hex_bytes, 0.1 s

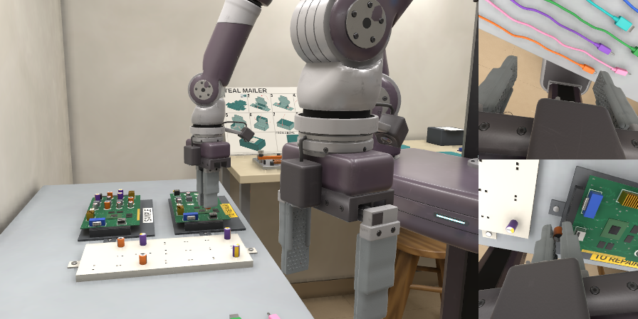R -63 258 889, 0 100 -1, -59 1 81, 11. L 83 187 385, 0 100 0, -48 0 88, 94. Base. Camera 319, 0 19 98, 100 0 0

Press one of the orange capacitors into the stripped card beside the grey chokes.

6FC8F38078048055B8FFF800800800800800800000800800800
